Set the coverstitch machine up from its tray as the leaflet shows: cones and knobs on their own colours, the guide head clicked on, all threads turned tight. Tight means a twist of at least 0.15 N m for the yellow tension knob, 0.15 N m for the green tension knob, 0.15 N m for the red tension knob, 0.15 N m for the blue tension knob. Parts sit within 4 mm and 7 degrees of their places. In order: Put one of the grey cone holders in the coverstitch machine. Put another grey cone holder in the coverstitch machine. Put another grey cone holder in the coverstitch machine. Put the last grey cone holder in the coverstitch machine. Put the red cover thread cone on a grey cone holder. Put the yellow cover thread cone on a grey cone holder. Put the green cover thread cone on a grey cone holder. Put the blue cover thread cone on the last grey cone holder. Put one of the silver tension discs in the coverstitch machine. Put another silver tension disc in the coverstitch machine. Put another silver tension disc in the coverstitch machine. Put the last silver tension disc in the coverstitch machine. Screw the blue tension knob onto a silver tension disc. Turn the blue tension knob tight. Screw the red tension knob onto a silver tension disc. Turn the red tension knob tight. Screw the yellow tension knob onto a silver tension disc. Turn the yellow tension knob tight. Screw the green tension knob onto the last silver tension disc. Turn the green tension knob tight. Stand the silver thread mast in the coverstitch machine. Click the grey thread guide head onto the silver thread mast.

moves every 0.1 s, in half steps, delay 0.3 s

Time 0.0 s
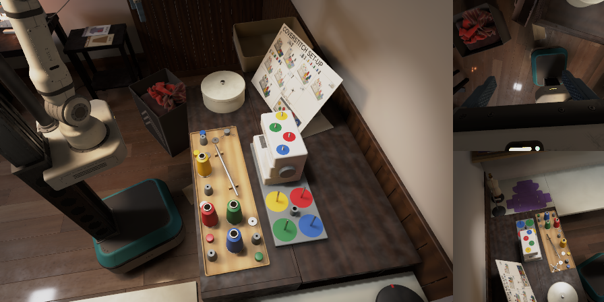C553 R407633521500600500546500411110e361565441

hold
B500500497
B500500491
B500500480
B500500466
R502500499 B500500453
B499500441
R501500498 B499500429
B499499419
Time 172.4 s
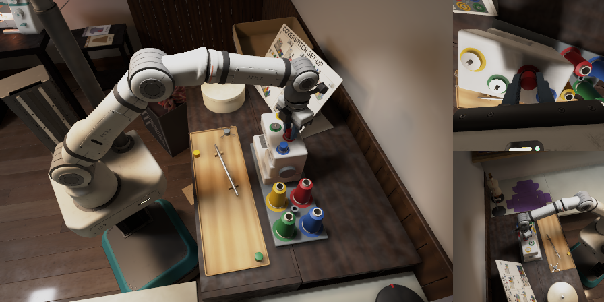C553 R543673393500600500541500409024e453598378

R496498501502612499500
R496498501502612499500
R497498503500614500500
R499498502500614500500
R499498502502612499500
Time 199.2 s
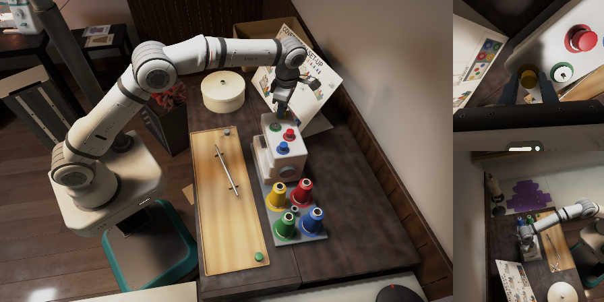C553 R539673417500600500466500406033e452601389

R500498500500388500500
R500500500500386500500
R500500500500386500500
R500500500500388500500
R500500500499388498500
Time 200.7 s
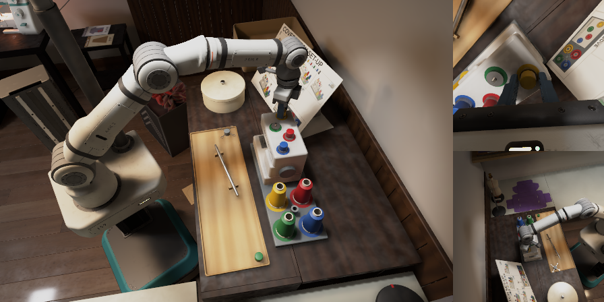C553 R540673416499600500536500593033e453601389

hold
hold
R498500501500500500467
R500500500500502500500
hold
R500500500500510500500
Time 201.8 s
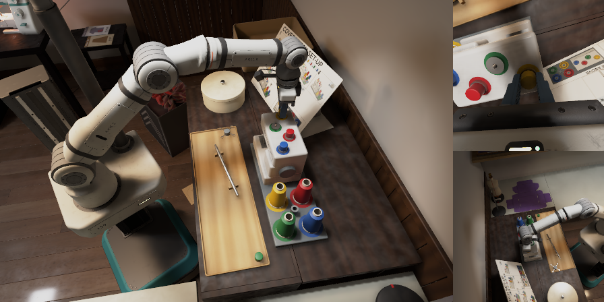C553 R540673416499600499511501599024e452601389

R500498500500614500500
R500498500500614500500
R500498500500614500500
R500498500500612500500
R500498500500612500500
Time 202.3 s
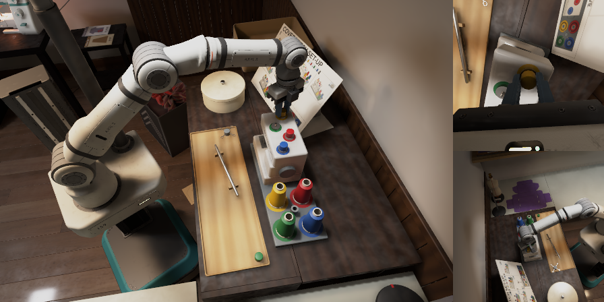C553 R540673416499600500590501543024e452601389

R500498500500614500500
R500498500500614500500
R500498500500612500500
R500498500500612500500
R500498500500614500500
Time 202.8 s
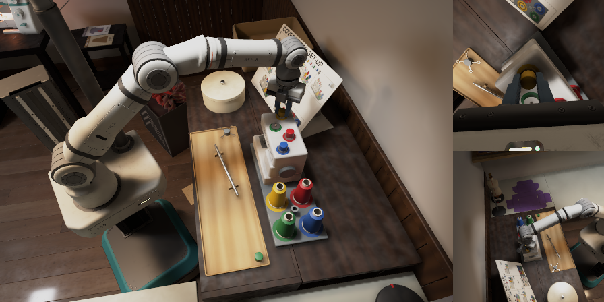C553 R540673416499600500583500444024e452601388

R500498500500614500500
R500498500500612500500
R500498500500612500500
R500498500500614500500
R500498500500614500500
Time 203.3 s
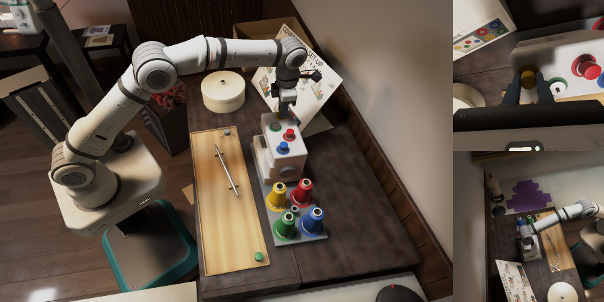C553 R540673416500600500494500400024e452601388

R500498500500612500500
R500498500500612500500
R500498500500614500500
R500498500500614500500
R500498500500612500500
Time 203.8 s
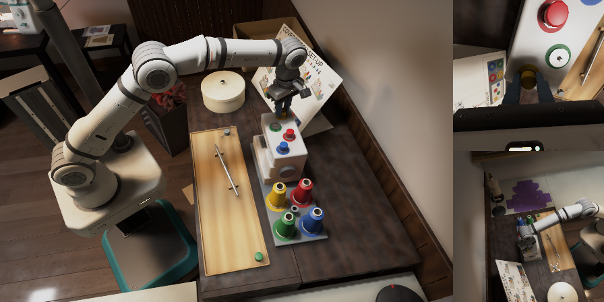C553 R540673416500600500411500455024e452601388

R500498500500612500500
R500498500500614500500
R500498500500606500500
R500498500500566500500
R500498500500526500500
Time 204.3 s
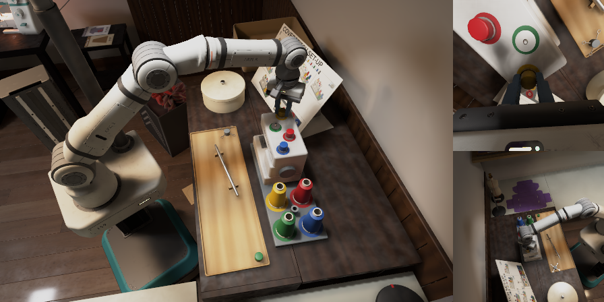C553 R540673416500600500416500554024e452601389

hold
hold
R500498500500498500510
R500498500500496500509
hold
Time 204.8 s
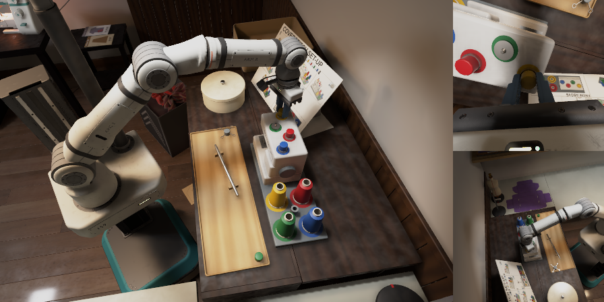C553 R540673416500600500453500588024e452601389

R500500500500492500500
R500500500500462500500
R498500501500428500500
R498500501500408500500
R500500500500404500500
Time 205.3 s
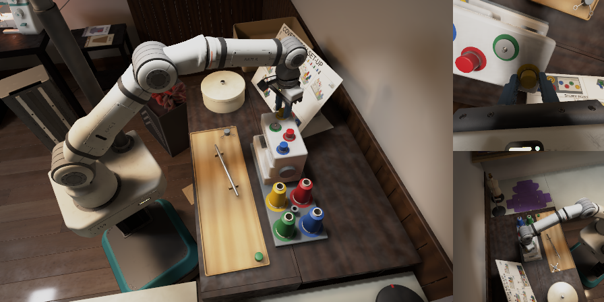C553 R540673416500600500447500585033e452601389

R500500500500404500500
R500498500500404500500
R500498500500404500500
R500500500500404500500
R500500500500402500500
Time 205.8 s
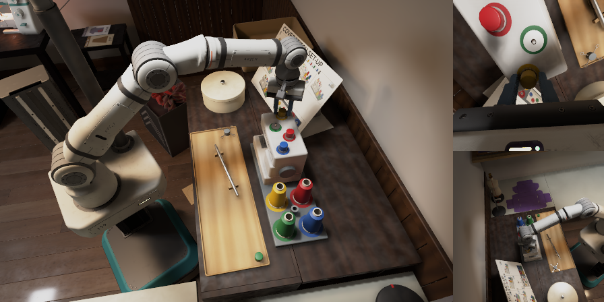C553 R540673416500600500402500518033e452601389

R500500500500410500500
R500498500500444500500
R500500500498478501500
hold
hold
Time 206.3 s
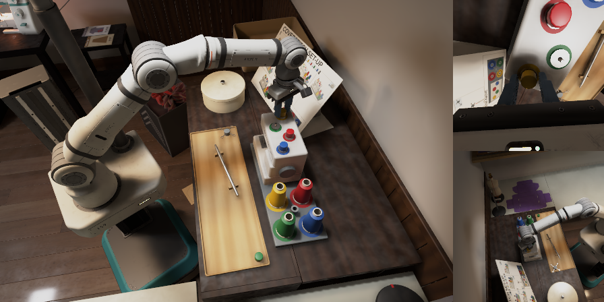C553 R540673416500600500421500438033e452600388

hold
hold
hold
R499500498
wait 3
R500500500500502500467
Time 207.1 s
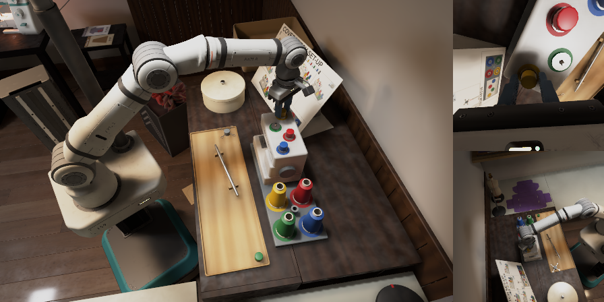C553 R540673416500600499424499435033e452601389

hold
hold
R500500500500506500500
R500500500502534499500
R500500500502560499500
R500500500500574500500
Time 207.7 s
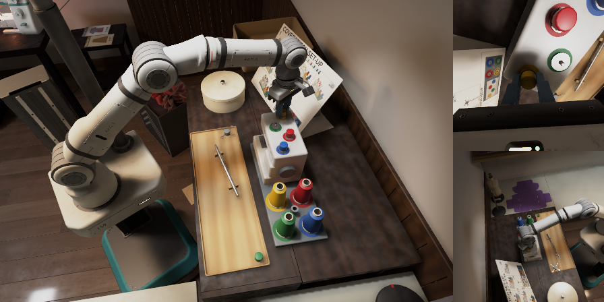C553 R540673416500600499423499436025e452601389

R500500500500580500500
R500500500500580500500
R500500500500580500500
R500500500500580500500
R500500500500580500500
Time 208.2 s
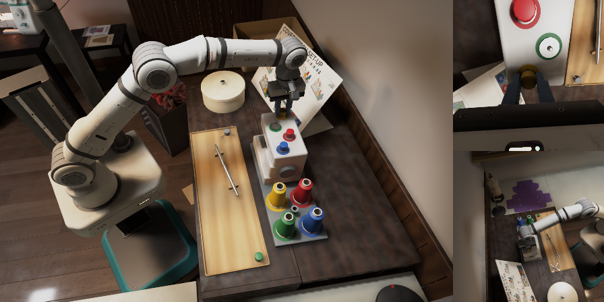C553 R540673416500600500400500490025e452601389

R500500500500580500500
R500500500500580500500
R500500500500580500500
R500500500500576500500
R500500500500550500500
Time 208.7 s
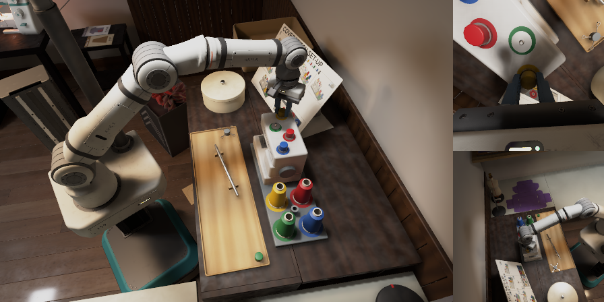C553 R539673416500600500420500559025e452601389

hold
hold
hold
R500472500500502500514
R499444496
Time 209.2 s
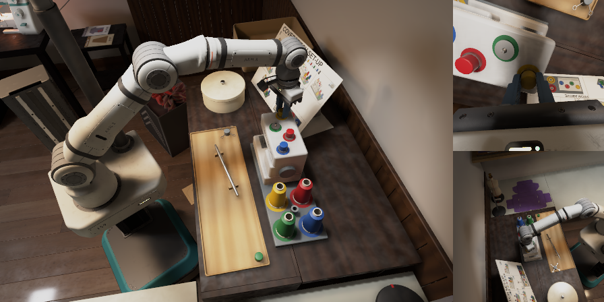C553 R539673416499600500451500587024e452601388

R490420488501496498500
R482434476500488500500
R473460458500476500500
R461486441500466500500
R451508425500452500500
R446528416498442501500
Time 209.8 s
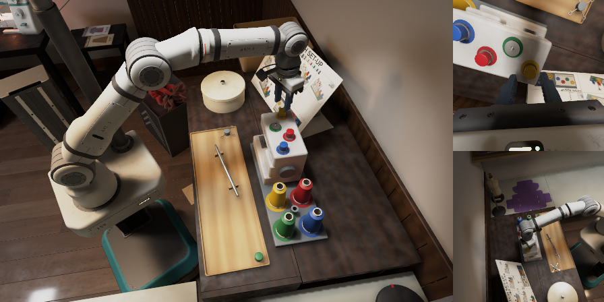C553 R538660414500600500448500586038e449597387

R445540414499434502500
R443540413501430502500
R445540412500426500500
R445540414500422500500
R451540412500420500500
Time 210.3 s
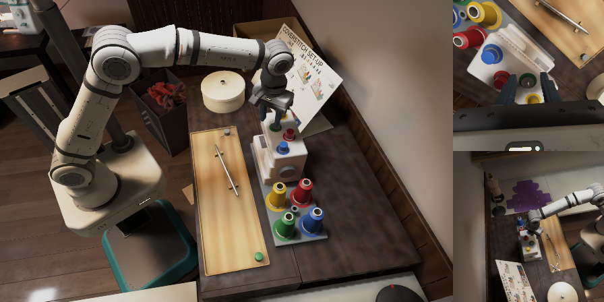C553 R525664394500600500416500554038e437583377

R460542408500418500500
R471542402498416501500
R482542399498416501500
R497540399498418501500
R507540398500418500500
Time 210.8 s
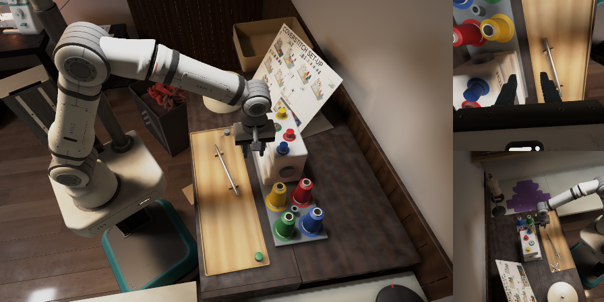C553 R511675371500600501401500485038e427577367

R512542399500420500500
R513540398498422501500
R513540398498424501500
R513542398499428498500
R513548402499436498500
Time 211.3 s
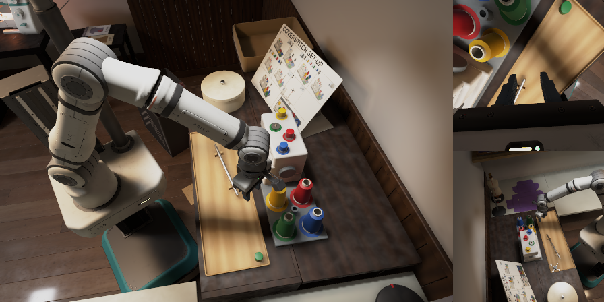C553 R510686344500600501438500421038e431579356

R511554409498442501500
R510566428498450501500
R507574448499462498500
R502570472499478498500
R501558489
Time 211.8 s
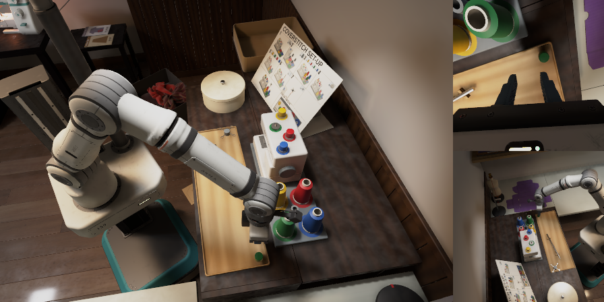C553 R512698318499600501496500400038e440588343

R500534500
hold
hold
hold
R500508500
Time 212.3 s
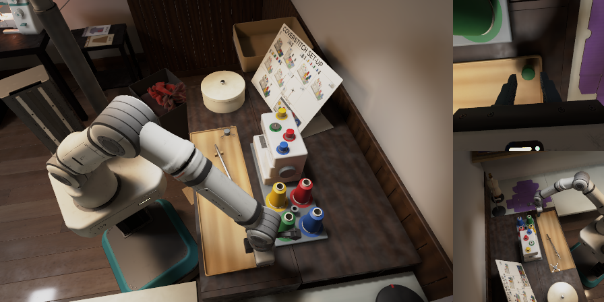C553 R513715310500600500515500401038e447597337

R500516500
R500522500
R500522500
R500516500
R500508500
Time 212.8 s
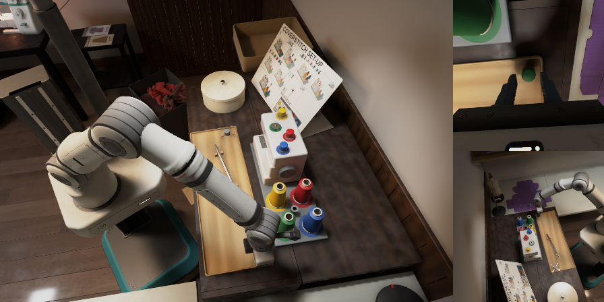C553 R513716310500600500515500401038e448597337

R500504500
hold
hold
hold
R500498500500500500462
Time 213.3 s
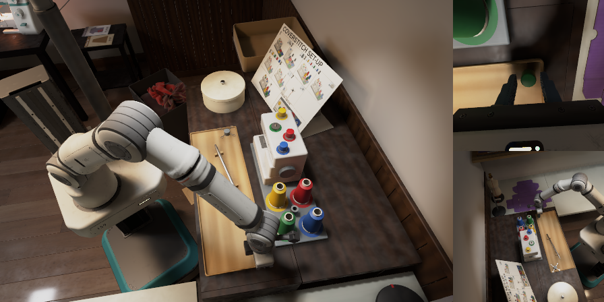C553 R513720310500600500515500401038e449599336

hold
hold
hold
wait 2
R498488507500496500500
R496466516500490500500
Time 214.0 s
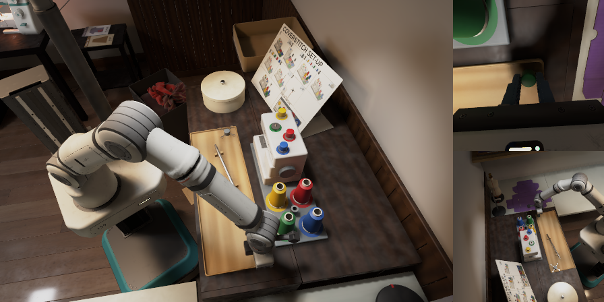C553 R513720310500600500515500401024e449599336

R490448536500476500500
R485438563500458500500
R482438580500442500500
R483442589501432502500
R481446589501424502500
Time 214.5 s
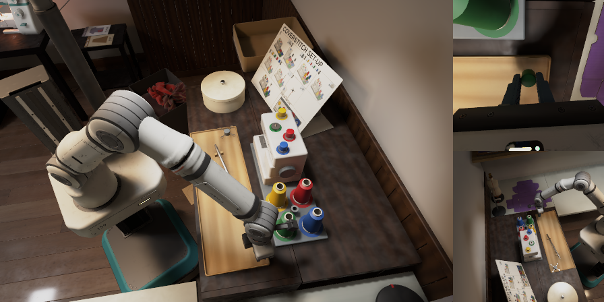C553 R512712316500600500527500404024e446595339

R481446589500420500500
R480446587500418500500
R481448585500416500500
R487450583501414502500
R493448581501416502500
